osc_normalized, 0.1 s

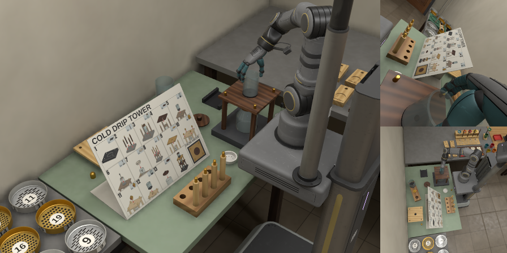R 308 -95 267, 1 -2 -100, 52 86 -1, 64, tips 13 0 105, 20 77 105, 5 77 106. Base. Camera -425 1202 1237, 48 -61 -63, -79 -61 -1

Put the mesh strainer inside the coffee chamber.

[0.000, 0.000, 0.000, 0.000, 0.000, 0.000, -0.79, 0.000, 0.000, 0.000, 0.000, 0.000, 0.000, 0.000, 0.000, 0.000, 0.000, 0.000, 0.000]
